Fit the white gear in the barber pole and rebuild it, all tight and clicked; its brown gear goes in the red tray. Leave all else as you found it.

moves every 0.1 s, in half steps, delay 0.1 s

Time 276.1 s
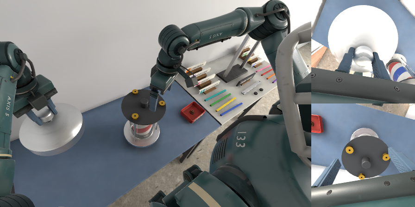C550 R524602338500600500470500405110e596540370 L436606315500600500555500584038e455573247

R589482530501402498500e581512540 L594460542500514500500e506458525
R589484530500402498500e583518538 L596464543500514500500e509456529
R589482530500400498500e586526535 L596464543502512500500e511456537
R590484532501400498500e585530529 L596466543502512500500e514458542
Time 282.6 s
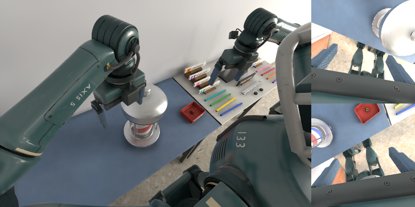C550 R579594357500600500594500534110e648559382 L489591304500600500568500573109e457559240

L467516421498492500500
L475512438500494500500
L485508460500496500500
L492504483
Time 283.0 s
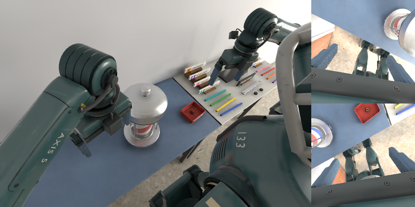C550 R579594357500600500594500534110e648559382 L483594290500600501565499576109e458566225

hold
hold
hold
hold
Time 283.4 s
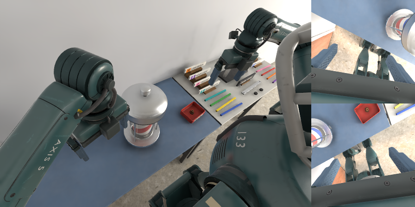C550 R580594357500600500594500534110e648559382 L483594290500600500565500576109e458566224

hold
hold
hold
hold
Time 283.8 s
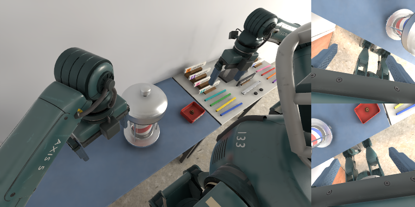C550 R579594357500600500594500534110e648559382 L483594290500600500565500576109e458566224

hold
hold
hold
hold
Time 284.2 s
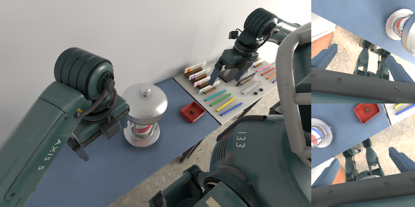C550 R579594357500600500594500534110e648559382 L483594290500600500565500576109e458566224

done
